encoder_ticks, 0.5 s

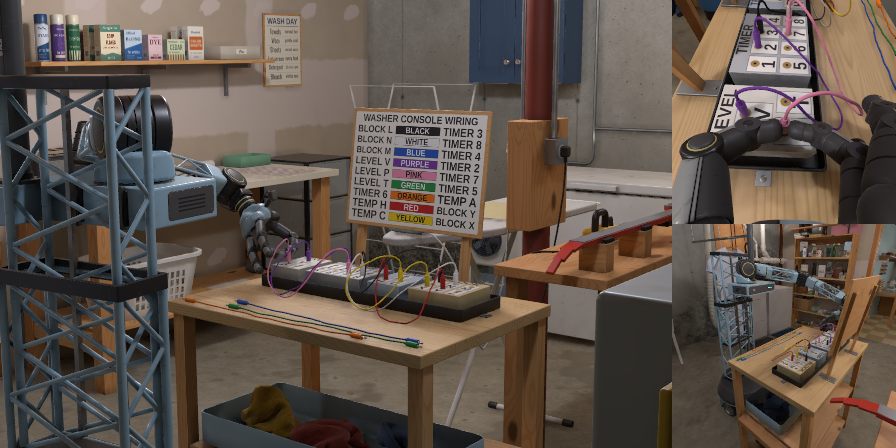R joints -59 97 -73 71 -144 -74 11, 760 118 83, -10 -79 -60, -99 13 -1, 4, tips 0 -13 158, 30 97 175, 0 14 162, -30 98 175. Torso joints 679. Base. Camera -1437 -1426 607, 83 53 -16, 53 -85 -1
1379,3154,1213,2861,414,1210,2177,4,0,-13,158,30,97,175,0,14,162,-30,98,175,679,0,0,2048

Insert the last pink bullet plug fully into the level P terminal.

1373,3144,1210,2880,411,1215,2164,15,0,-20,158,30,124,157,0,18,160,-30,124,158,679,0,0,2048
